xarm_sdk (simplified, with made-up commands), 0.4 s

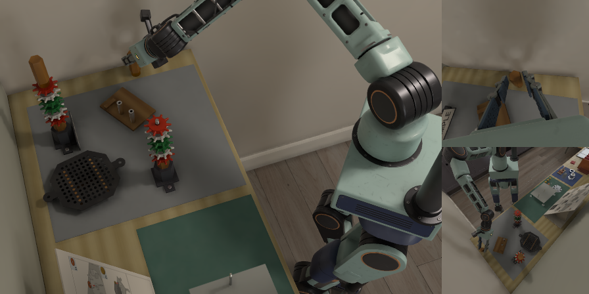R 734 -149 883, 58 -32 -75, -48 -88 0, 39. Base. Camera 89 828 2111, 21 -52 -83, -93 -37 0
arm.set_servo_cartesian([733.6, -149.4, 882.8, -180.0, -41.5, -28.4])
arm.set_gripper_position(242)
base.move(0.0, 0.0, 0.0)

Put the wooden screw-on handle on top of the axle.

arm.set_servo_cartesian([739.5, -152.8, 874.1, -179.9, -41.7, -28.5])
base.move(-0.1, 0.0, 0.0)
